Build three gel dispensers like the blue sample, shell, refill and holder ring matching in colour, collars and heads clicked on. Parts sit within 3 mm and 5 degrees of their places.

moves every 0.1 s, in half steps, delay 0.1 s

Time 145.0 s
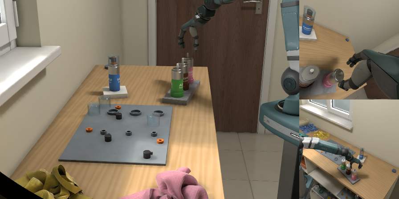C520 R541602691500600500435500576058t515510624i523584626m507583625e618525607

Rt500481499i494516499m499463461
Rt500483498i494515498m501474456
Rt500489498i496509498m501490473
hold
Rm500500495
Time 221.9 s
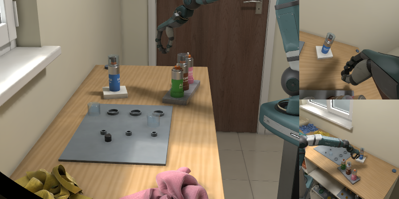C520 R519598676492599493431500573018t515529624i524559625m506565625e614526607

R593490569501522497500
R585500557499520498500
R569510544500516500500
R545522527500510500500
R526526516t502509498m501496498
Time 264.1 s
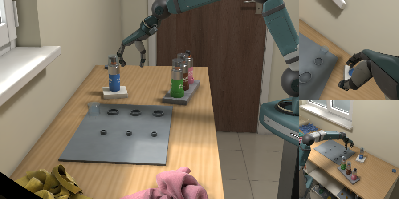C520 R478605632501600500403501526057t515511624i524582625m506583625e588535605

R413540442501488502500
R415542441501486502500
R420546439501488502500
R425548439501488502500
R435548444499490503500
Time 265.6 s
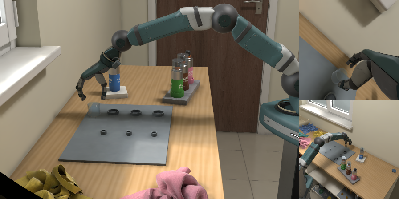C520 R447628609500600500400500510057t515511624i524582625m506583625e562556601

R500544500
R500536500
R500520500
hold
hold
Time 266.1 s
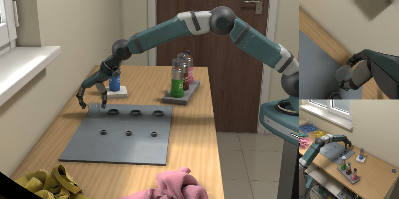C520 R447636609500600500400500510057t515511624i524582625m506583625e560558601

Rt500506500i500495500m500495500
hold
Rt500506500i500495500m500495500
Rt500504500i500495500m500495500
Rt500504500i500495500m500495500
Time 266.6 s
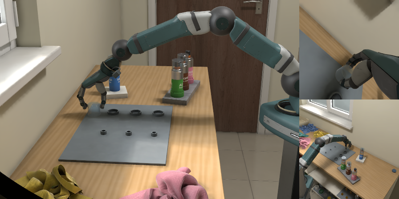C520 R447636609500600500400500510045t515517624i524577625m506577625e560558601

Rt500504500i500495500m500495500
Rt500499500i500499500m500495500
Rt500502500i500499500m500499500
Rt501508499i499497499m500498499
Rt501514498i499494499m500496498
R502496499t501514498i499493499m500495498
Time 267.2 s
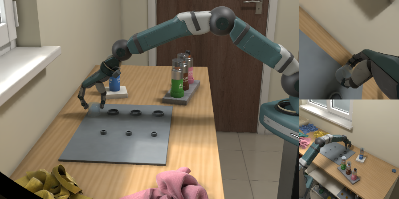C520 R447636609500600500400500510040t515518624i524574625m506573625e560558601

R503478503t501514498i499492499m500493498
R506456509500502500500t501513498
R514438529500506500500
R524432551500508500500
R538432571500512500500
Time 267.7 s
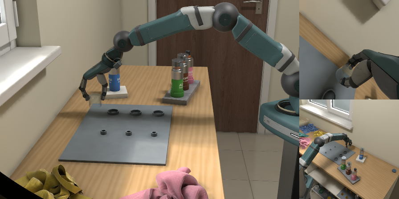C520 R450625614500600500401500513039t515519624i524573625m506573625e565553603

R547438582500514500500
R554446588500516500500
R557450591500516500500
R561454590500516500500
R565458589499516498500
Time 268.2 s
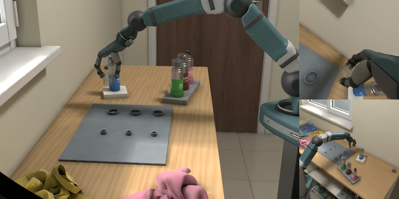C520 R463611636499600500404499527039t515519624i524573625m506573625e577543609

R569462589499518498500
R573464587500518500500
R576464584500518500500
R580466583501518497500
R583468579499518498500
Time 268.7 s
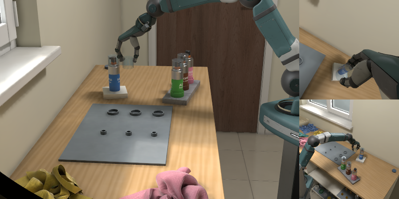C520 R482602657500600500409500542039t515519624i524573625m506573625e589535612

R586470578500518500500
R591470574500518500500
R592472571499520498500
R595476566499520498500
R599478562499520498500t500513498m500494499
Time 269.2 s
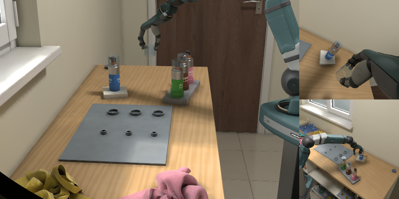C520 R504595674500600500418500557039t515519624i524573625m506573625e603529612

R602478559502520499500
R604480556502520499500
R606486551500520500500
R603492544499520498500
R591500535499518498500
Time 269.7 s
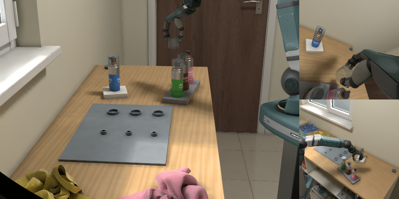C520 R530591687499600500429500571039t515519624i524573625m506573625e616526607

R573510527499514498500
R548520518
R526524511502504499500
R511518506500502500500
hold
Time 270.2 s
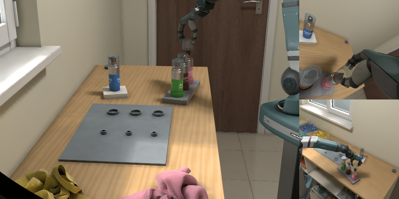C520 R540595690500600500435500576039t515519624i524573625m506573625e619525605

hold
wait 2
R500502500
R501504502
R501506502
R500508500
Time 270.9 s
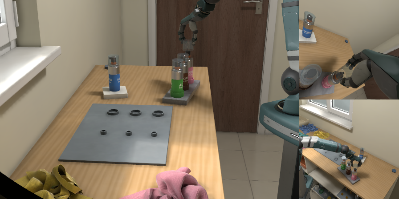C520 R541596691500600500435500576039t515519624i524573625m506573625e619525606

R500510500
R500510500
R500510500
R500510500
R500510500
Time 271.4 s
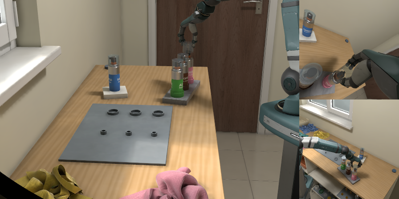C520 R541598691500600500435500576039t515519624i524573625m506573625e618525606

R500510500
R500510500
R500512500
R500512500
R500510500
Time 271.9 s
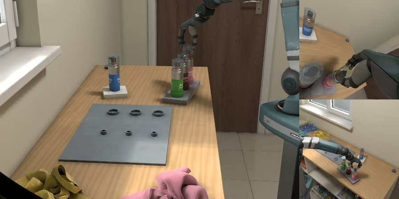C520 R541601691500600500435500576039t515519624i524573625m506573625e618525607

R500510500
R500510500
R500512500
R500510500
R500510500
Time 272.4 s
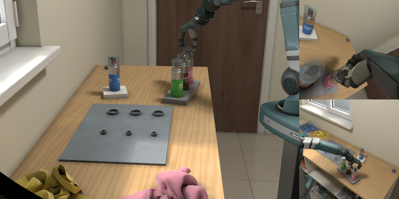C520 R541604691500600500435500576039t515519624i524573625m506573625e617525607

R500510500
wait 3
Rt500507499i500497499m500497499
Rt500501500i500499500m500499500
Rt500498500i500502500m500502500
Rt500496500i500504500m500504500
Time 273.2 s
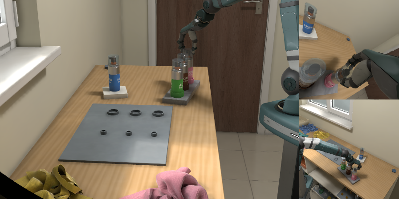C520 R541605691500600500435500576042t514517624i524575626m506574626e617525608

Rt500495500i500506500m500507500
hold
Rt501499500m500503500
hold
R500490500t501491500i500510500m500509500
R502470499t500491500
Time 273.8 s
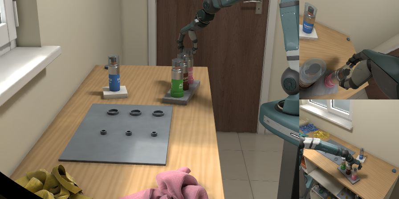C520 R541605691500600500435500576054t515512625i524582626m506581626e617525608

R503442501
R505420502
R516412507500504500500
R532418511500508500500
R547436516500510500500
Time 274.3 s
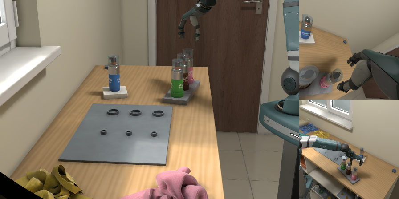C520 R544587692500600500437500578069t515505624i524589626m506589626e621524604

R556456521500512500500
R554476522500512500500
R546490519500510500500
R530498512499506498500
R516500507
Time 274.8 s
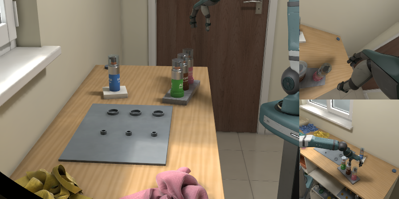C520 R555580696500600500444500583069t515505624i524589626m506589626e624524601

hold
hold
hold
hold
hold
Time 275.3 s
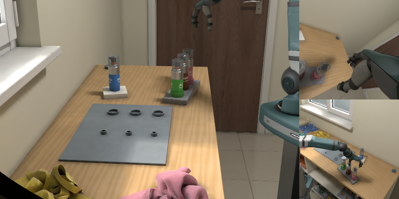C520 R556580696500600500444500583069t515505624i524589626m506589626e624524601

hold
hold
hold
hold
hold
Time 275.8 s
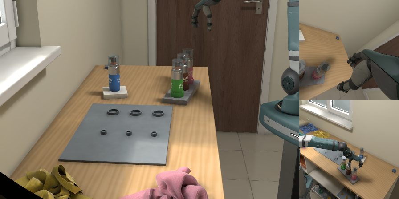C520 R556580696500600500444500583069t515505624i524589626m506589626e624524601

done
